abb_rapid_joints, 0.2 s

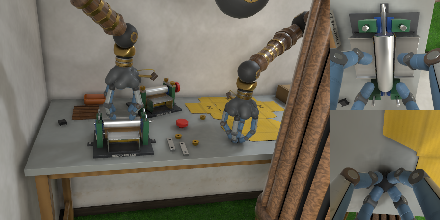R joints 25 76 -129 130 53 -72 -105, 348 -31 21, 0 0 -100, -76 -65 0, 22, tips 0 -20 178, 20 0 179, 0 21 178, -19 0 179. L joints 75 103 -125 129 75 -56 90, 459 423 136, 1 4 -100, -82 -57 -2, 71, tips 0 45 179, 45 0 179, 0 -45 179, -46 0 179. Torso joints 412. Base. Camera -489 649 594, 84 -35 -41, -36 -93 6
T_ROB_R: MoveAbsJ [25.3,76.0,-128.6,129.7,52.9,-71.9,-105.1], vmax, fine, tool0;
T_ROB_R: g_MoveTo 21.7;
T_ROB_R: Set_thumb [0.0,-20.3,178.4];
T_ROB_R: Set_index [19.7,0.0,178.6];
T_ROB_R: Set_middle [0.0,21.0,178.4];
T_ROB_R: Set_ring [-19.0,0.4,179.0];
T_ROB_L: MoveAbsJ [74.8,103.1,-125.4,129.4,75.0,-56.1,90.3], vmax, fine, tool0;
T_ROB_L: g_MoveTo 70.9;
T_ROB_L: Set_thumb [0.0,45.4,179.1];
T_ROB_L: Set_index [45.4,-0.3,178.6];
T_ROB_L: Set_middle [0.4,-45.0,178.8];
T_ROB_L: Set_ring [-45.7,0.3,178.6];
Set_torso [412.4];
Set_base [0.0,0.0,0.0];

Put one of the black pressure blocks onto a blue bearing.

T_ROB_R: MoveAbsJ [24.4,77.3,-126.8,131.0,54.4,-72.9,-105.1], vmax, fine, tool0;
T_ROB_R: g_MoveTo 7.0;
T_ROB_R: Set_thumb [0.0,-4.8,169.9];
T_ROB_R: Set_index [-3.5,0.1,164.9];
T_ROB_R: Set_middle [0.0,-2.7,165.2];
T_ROB_R: Set_ring [4.1,0.4,165.1];
T_ROB_L: MoveAbsJ [75.5,104.4,-123.5,128.9,78.1,-56.6,89.9], vmax, fine, tool0;
T_ROB_L: g_MoveTo 49.2;
T_ROB_L: Set_thumb [0.0,32.5,179.1];
T_ROB_L: Set_index [34.4,-0.3,178.6];
T_ROB_L: Set_middle [0.4,-33.0,178.8];
T_ROB_L: Set_ring [-34.7,0.3,178.6];
Set_base [0.1,0.0,0.0];
